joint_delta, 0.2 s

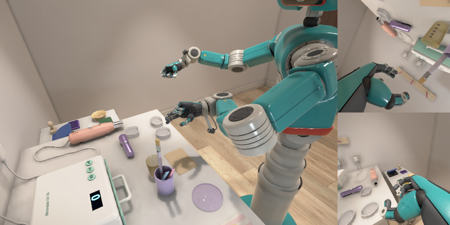R joints 58 31 -34 70 -96 48 -149, 498 -87 157, 4 86 -50, 100 -5 0, 13, tips 11 15 72, 11 47 73, 4 29 50, -7 26 44, -14 26 39. L joints 71 51 -96 126 -24 -113 7, 371 230 160, 31 95 5, -95 30 8, 36, tips 10 -7 82, 16 -54 83, 5 -54 83, -6 -26 43, -14 -25 39. Torso joints 279. Camera 235 640 459, 30 -80 -52, -95 -31 -6

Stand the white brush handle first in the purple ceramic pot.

done
